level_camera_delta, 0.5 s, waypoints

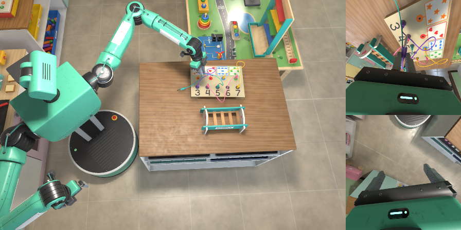R -415 1105 35, 0 100 0, 72 0 69, 110. L 194 1276 753, 33 91 -24, 54 2 84, 12. Base. Camera 1491, 1 94 35, 100 -1 0

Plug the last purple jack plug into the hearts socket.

R501500500 L575550560470569474488 B500500500
